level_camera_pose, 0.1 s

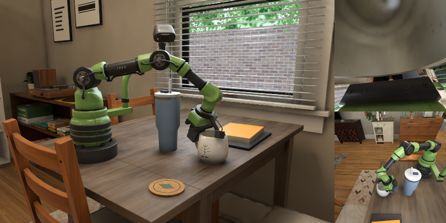R 93 275 953, -31 88 36, -76 0 -65, 10. Camera 340, 0 19 98, 100 1 0
R523569488469588536424500435010

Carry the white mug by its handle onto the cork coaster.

R523569488469588536424500435000
